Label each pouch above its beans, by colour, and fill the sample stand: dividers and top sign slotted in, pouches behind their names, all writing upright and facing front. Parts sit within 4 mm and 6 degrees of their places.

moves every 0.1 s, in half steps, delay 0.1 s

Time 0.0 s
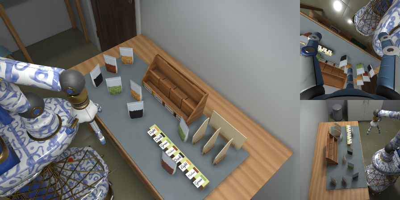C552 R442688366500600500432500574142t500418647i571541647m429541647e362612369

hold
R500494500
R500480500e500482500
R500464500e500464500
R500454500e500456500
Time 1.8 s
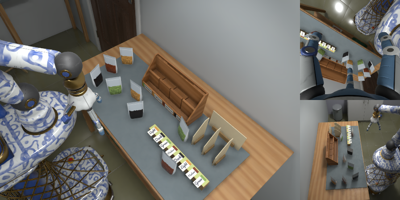C552 R445673368502600497435503576142t500418647i571541647m429541647e363598371

R574500572485520487500e556482581
R587518592488522486500e572486589
R593544609491524489500
R591574622497524491500
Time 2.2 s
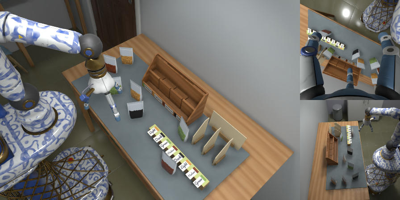C552 R464677388509598485450518585142t500418647i571541647m429541647e380594393

R580602629503524495500e608522576
R563620630511526498500e611532558
R544628619516526501500e605540542
R527620609519526504500e591542530
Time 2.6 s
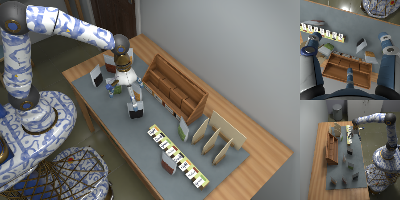C552 R477698412507599487466515593142t500418647i571541647m429541647e399598405

R511604593520524507500e579540516
R502578570518518505500e557532506
R499550543514512505500e536522501
R498522520e516510499
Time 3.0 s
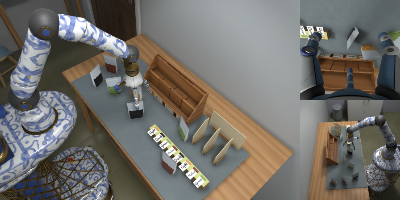C552 R479720431500600499481501598142t500418647i571541647m429541647e418608410

R498504506503502500500
R500498500
hold
hold
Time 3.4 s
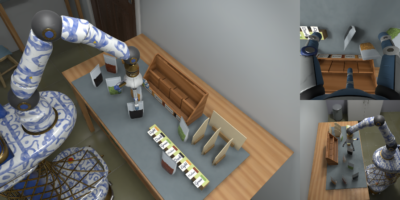C552 R479720432500600500482500598142t500418647i571541647m429541647e418608410

R500500500t500506500i495497500m505497500
R500502500t500512500i490494500m510494500
Ri490494500m510494500
R500502500t500509499i491495499m509495499
R498504499t500506500i491495500m509495500
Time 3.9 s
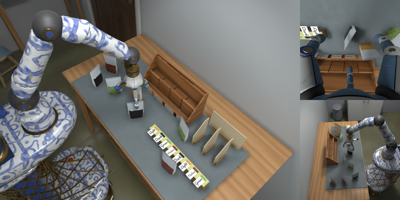C552 R479721432500600500482500598124t500429647i561535647m439535647e418609410

Rt500506500i490495500m510495500
R500502500t500506500i490494500m510494500
R500504500t500507500i490494500m510494500
R500504500t500507500i490494500m510494500
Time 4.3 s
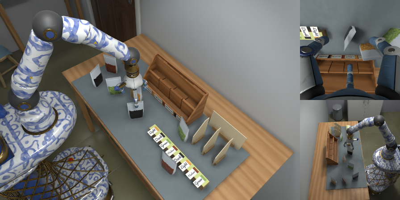C552 R479722432500600500482500598102t500437647i550529647m450529647e419609410

R500504500t500508500i490494500m510494500
R500504500t500508500i490494500m510494500
R500504500t500509500i490494500m510494500
R500504500t500509500i489494500m511494500
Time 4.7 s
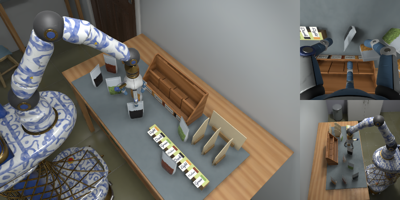C552 R479723432500600500482500598078t500447647i538522647m462522647e419609410

R500506500t500509500i489494500m511494500
R500506500t500512500i489494500m511494500
R500504500t500512500i490494500m510494500
R500504500t500512500i495497500m505497500
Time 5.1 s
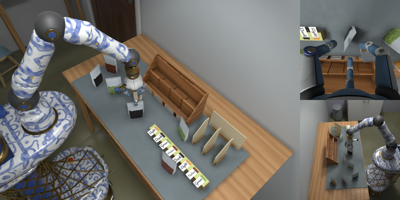C552 R479724432500600500482500598055t500457647i528516647m472516647e420610410

R500504500t500512500i496497500m504497500
R500504500t500509500i499499500m501499500
R500504500t500506498i489494496m511494496
R500504500t500502500i499499500m501499500
